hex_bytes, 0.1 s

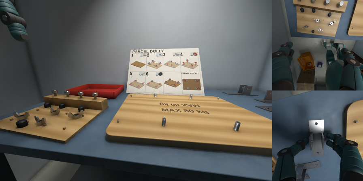R 439 117 174, -1 100 1, -96 -1 28, 47, tips 0 -33 145, 12 31 146, -12 31 146. L -260 -55 173, 0 100 0, 99 0 -13, 126, tips 0 75 145, 12 -74 147, -12 -74 147. Base. Camera 154, 0 25 97, 100 0 0

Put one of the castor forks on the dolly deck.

7FE7FA801800800800A3A8008228008007E48008007E4800800800800800800800000800800800800800800800800800800800800
